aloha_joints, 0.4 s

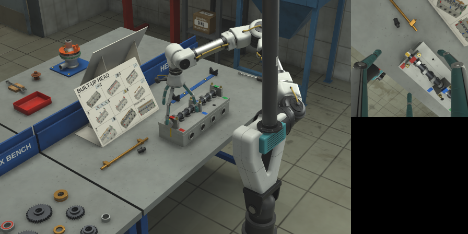R joints 130 34 -116 109 115 -76 136, 567 -112 171, 1 0 -100, 33 -94 0, 175, tips 0 -96 199, 83 48 199, -84 48 199. Torso joints 281. Base. Camera -760 1273 1388, 58 -61 -54, -73 -69 -2
[2.276, 0.590, -2.033, 1.904, 2.015, -1.329, 2.373, 1.00, 0.000, -0.096, 0.199, 0.083, 0.048, 0.199, -0.084, 0.048, 0.199, 0.281, 0.000, 0.000, 0.000]

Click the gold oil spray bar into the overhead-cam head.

[2.281, 0.595, -2.035, 1.916, 2.009, -1.327, 2.380, 1.00, 0.000, -0.096, 0.199, 0.083, 0.048, 0.199, -0.084, 0.048, 0.200, 0.281, 0.058, -0.037, -0.002]
